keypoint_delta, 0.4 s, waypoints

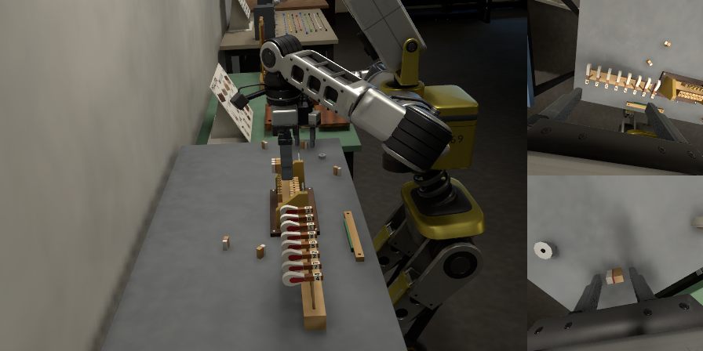R 107 722 1747, 1 100 0, -90 0 44, 48. L 20 419 930, 0 100 0, 1 0 100, 110. Base. Camera 1522, -3 43 90, 100 6 0

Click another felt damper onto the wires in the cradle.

R500499500468501516532501484 L500500500 B500500500
